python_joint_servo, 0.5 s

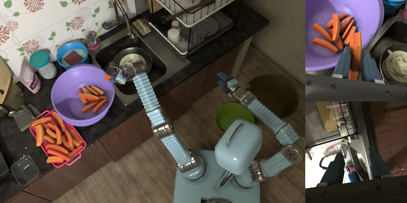R joints -107 5 -66 108 -34 15 -64, 484 70 111, 75 56 -35, -29 -20 -93, 50. L joints 27 5 6 48 -51 84 -142, 370 653 180, 15 68 -71, 97 -22 -1, 25. Torso joints 242. Camera -379 251 1370, 47 12 -88, 15 -99 -6
right.servo_j([-1.869, 0.088, -1.149, 1.887, -0.597, 0.266, -1.120])
right.gripper.move(0.050)
left.servo_j([0.475, 0.085, 0.105, 0.843, -0.897, 1.458, -2.475])
left.gripper.move(0.025)
torso.move(0.242)

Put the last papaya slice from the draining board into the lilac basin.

right.servo_j([-1.868, 0.089, -1.148, 1.887, -0.596, 0.266, -1.120])
left.servo_j([0.713, 0.081, -0.060, 0.767, -0.666, 1.308, -2.660])
left.gripper.move(0.024)
